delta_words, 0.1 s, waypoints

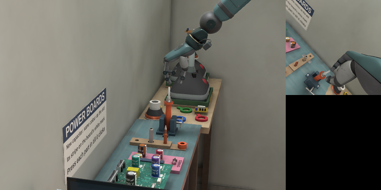R 117 462 1597, 0 100 0, -99 0 13, 10, tips 15 29 125, 15 64 125, 7 44 75. Camera 657, 0 31 95, 100 -2 0

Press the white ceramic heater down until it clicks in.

R left 1 down 8 tipaway 0 open 1t500500500i500500500m500499499
